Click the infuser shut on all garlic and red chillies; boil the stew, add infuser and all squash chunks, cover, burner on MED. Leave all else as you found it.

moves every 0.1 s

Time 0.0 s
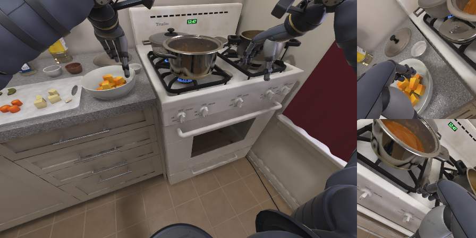C546 R565550356500600500469500595096t515488623i521606624m504606625r487607622l472604602e623551295 L460548357500600500531500405096t515512623i521394624m504394625r487393622l472396602e411531285 E482545

hold
E510499
E534495
E567491
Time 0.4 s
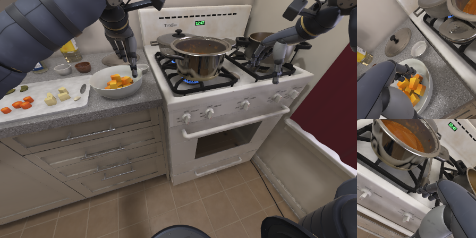C545 R575550350500600500477500597096t515488623i521606624m504606625r487607622l472604602e628551285 L471548360500600500523500403096t515512623i521394624m504394625r487393622l472396602e416532292 E486544

E599486
E621483
E629482
E621483
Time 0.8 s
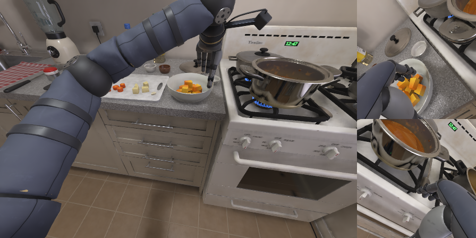C540 R631552290500600500534500594096t515488623i521606624m504606625r487607622l472604602e640553207 L549550355500600500467500406096t515512623i521394624m504394625r487393622l472396602e466534327 E519540

E598487
E563491
hold
hold
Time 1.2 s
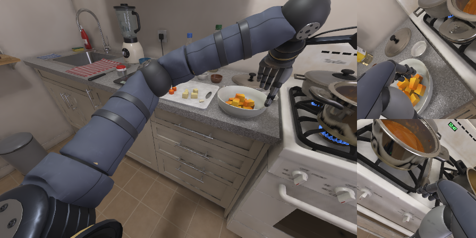C539 R642552261500600500553500585096t515488623i521606624m504606625r487607622l472604602e633554178 L575551342500600500447500415096t515512623i521394624m504394625r487393622l472396602e488534333 E532538

hold
hold
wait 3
R500498500 L500498500
R500494500e500494500 L500494500e500494500
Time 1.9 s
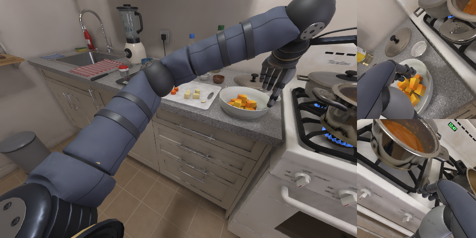C538 R642552260500600500553500585096t515488623i521606624m504606625r487607622l472604602e633554177 L576550342500600500447500415096t515512623i521394624m504394625r487393622l472396602e489534333 E532538

R500488500e500488499 L500488500e500488500
R499483500e500483499 L499484500e499483500
R499480500e500482502 L499480500e500481500
R500476500e501480503 L500475500e501478499
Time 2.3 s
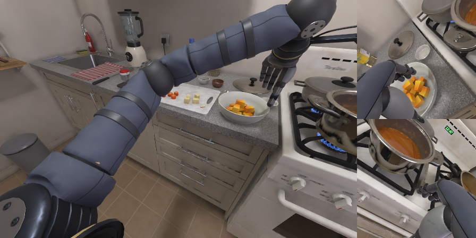C538 R642552260500600500553500585096t515488623i521606624m504606625r487607622l472604602e633555178 L576550342500600500447500415096t515512623i521394624m504394625r487393622l472396602e489535333 E532538

R500476500e501479502 L500476500e501478499
R500479500e500480501 L500480499e500480500
R499479500e500480500 L500479500e500480500
R499479500e500479500 L500479500e500479500
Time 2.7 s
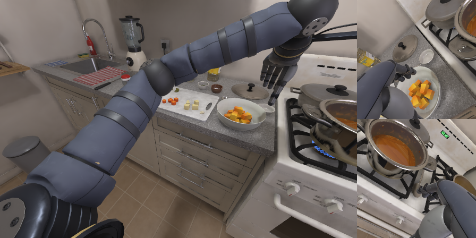C538 R642551260500600500553500585096t515488623i521606624m504606625r487607622l472604602e633555178 L576549342500600500447500415096t515512623i521394624m504394625r487393622l472396602e489535332 E532538

R500478500e500479500 L499479500e500479500
R500480500e500480500 L499480500e500481500
R500482500e500481500 L500481500e500482500
R500482500e500482499 L500482500e500481500
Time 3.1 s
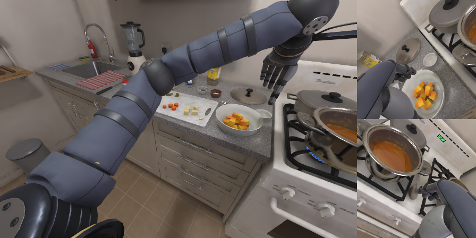C538 R642551260500600500553500585096t515488623i521606624m504606625r487607622l472604602e633555178 L576549342500600500447500415096t515512623i521394624m504394625r487393622l472396602e489534332 E532538

R500482500e500481499 L500482500e500481500
R499482500e500481499 L500482500e500482500
R499482500e500482500 L500482500e500482500
R500482500e500482500 L500482500e500482501
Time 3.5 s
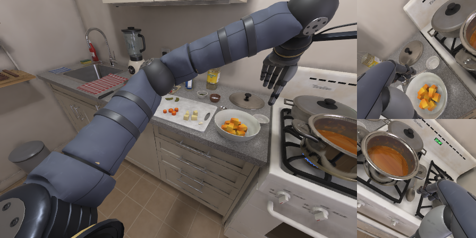C538 R642551260500600500553500585096t515488623i521606624m504606625r487607622l472604602e633555178 L576549342500600500447500415096t515512623i521394624m504394625r487393622l472396602e489534332 E532538

R500479500e500480500 L499480500e500480500
R500480500e500481500 L499481500e500481500
R500481500e500482500 L499481500e500482500
R499482500e500482500 L500481500e500482500
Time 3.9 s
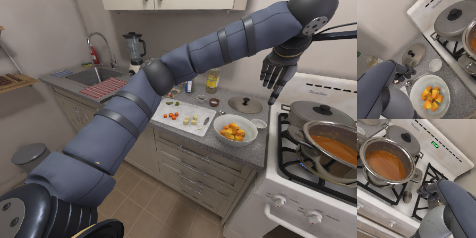C538 R642550260500600500553500585096t515488623i521606624m504606625r487607622l472604602e633555178 L576549342500600500447500415096t515512623i521394624m504394625r487393622l472396602e489534332 E532538

R499482500e500482499 L500482500e500482500
R500483500e500482499 L500483500e500482500
R500482500e500482500 L500483500e500482500
R500482500e500482500 L500482500e500482500
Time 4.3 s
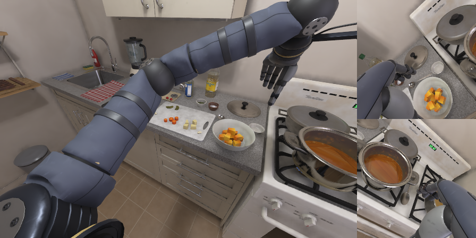C538 R642551260500600500553500585096t515488623i521606624m504606625r487607622l472604602e633555178 L576549342500600500447500415096t515512623i521394624m504394625r487393622l472396602e489534332 E532538

R500483500e500483498 L500484500e500483501
R500487500e499483495 L500487500e499485502
R500493500e499488496 L499492500e500489501
hold
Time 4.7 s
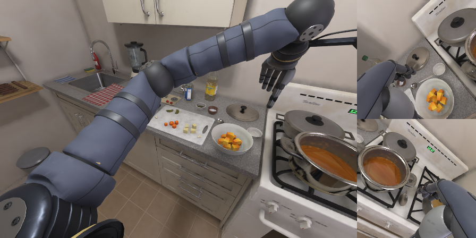C538 R642553260500600500553500585096t515488623i521606624m504606625r487607622l472604602e633554177 L576551342500600500447500415096t515512623i521394624m504394625r487393622l472396602e489535333 E532538

hold
R500499500
hold
hold
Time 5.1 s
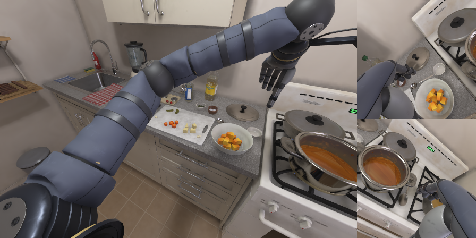C538 R642553260500600500553500585096t515488623i521606624m504606625r487607622l472604602e633554177 L576551342500600500447500415096t515512623i521394624m504394625r487393622l472396602e489534333 E532538

B500500501
B500500505
L500500500 B500500512
B500500521
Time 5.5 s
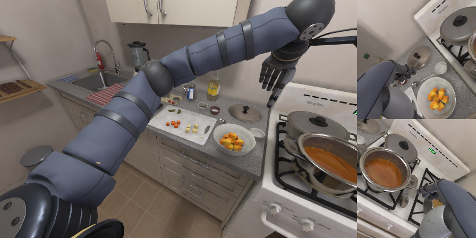C538 R642553260500600500553500585096t515488623i521606624m504606625r487607622l472604602e632554176 L576551342500600500447500415096t515512623i521394624m504394625r487393622l472396602e490534333 E532538

L499500501 B500500529
R498499502 B500500536
L498500501 B500500542
B500500548
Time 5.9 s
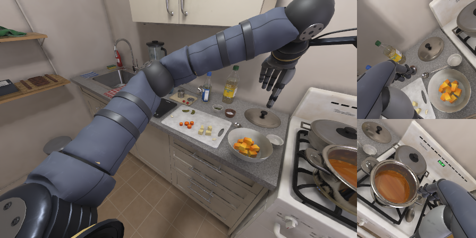C538 R642553261500600500553500585096t515488623i521606624m504606625r487607622l472604602e632554175 L576551342500600500447500415096t515512623i521394624m504394625r487393622l472396602e491534333 E532538

B500500554
R499500501 L499499500 B500500560
B500500566
B500500570
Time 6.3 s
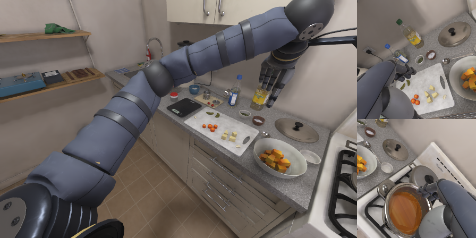C538 R642553261500600500553500585096t515488623i521606624m504606625r487607622l472604602e632554174 L575551342500600500447500415096t515512623i521394624m504394625r487393622l472396602e492534333 E532538

L498500501 B500500574
R499499500 B500500577
B500500580
B500500581
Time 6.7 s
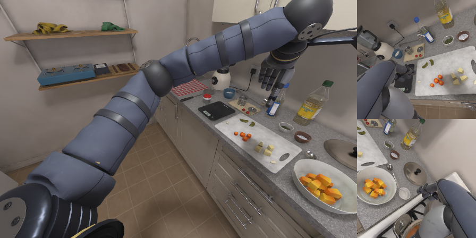C538 R642553261500600500553500585096t515488623i521606624m504606625r487607622l472604602e632554173 L575551342500600500447500415096t515512623i521394624m504394625r487393622l472396602e492534333 E532538

B500500582
B500500583
B500500583
B500500581
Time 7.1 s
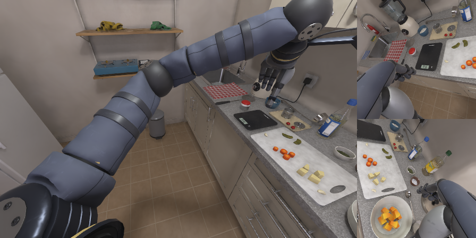C538 R642553261500600500553500585096t515488623i521606624m504606625r487607622l472604602e632554173 L575551342500600500447500415096t515512623i521394624m504394625r487393622l472396602e492534333 E532538

B500500579
B500500577
B500500574
B500500569
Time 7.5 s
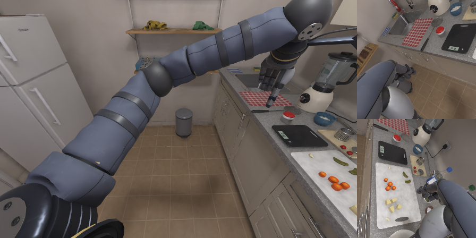C539 R642552261500600500553500585096t515488623i521606624m504606625r487607622l472604602e633554177 L575551342500600500447500415096t515512623i521394624m504394625r487393622l472396602e488535333 E532538

B500500564
B500500560
L501499499 B500500554
B500500548
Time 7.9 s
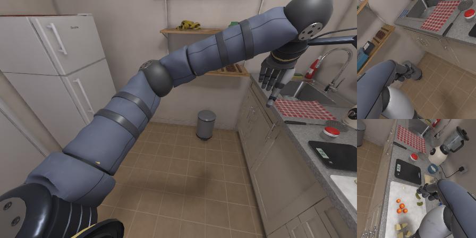C539 R642552261500600500553500585096t515488623i521606624m504606625r487607622l472604602e632554175 L576551342500600500447500415096t515512623i521394624m504394625r487393622l472396602e491534333 E532538

B500500541
R501500498 B500500534
B500500526
B500500519
